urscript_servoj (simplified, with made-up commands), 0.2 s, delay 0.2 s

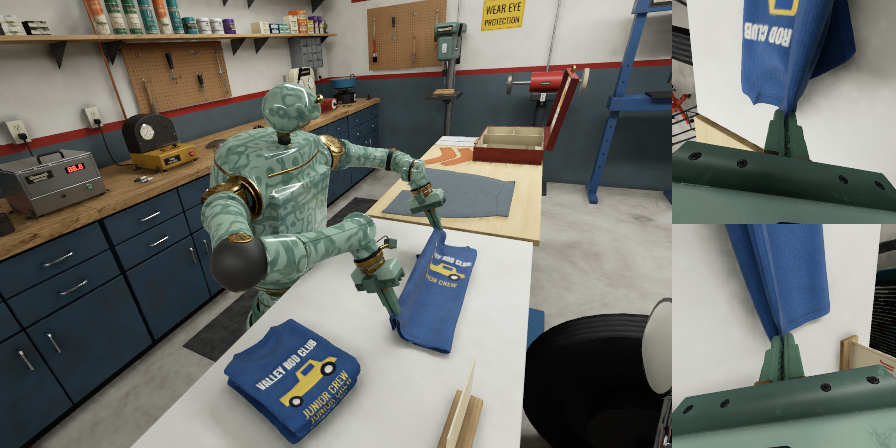R joints 111 46 -108 126 -144 87 -29, 515 -177 79, 41 0 -91, 91 0 41, 4. L joints 66 61 -58 129 88 -106 4, 509 264 80, 42 0 -91, -91 0 -42, 4. Torso joints 239. Base. Camera 732 -768 631, -46 77 -45, 88 48 -8
right: servoj([1.9316, 0.8000, -1.8927, 2.1959, -2.5151, 1.5231, -0.5105])
right: rq_move(246)
left: servoj([1.1602, 1.0604, -1.0051, 2.2455, 1.5395, -1.8559, 0.0686])
left: rq_move(247)
set_torso([0.239])
set_base([0.000, 0.000, 0.0000])

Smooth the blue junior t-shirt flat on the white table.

right: servoj([1.9069, 0.8130, -1.9146, 2.2471, -2.5925, 1.5278, -0.4524])
right: rq_move(249)
left: servoj([1.1070, 1.0896, -1.0064, 2.2929, 1.4631, -1.8065, 0.0683])
left: rq_move(251)
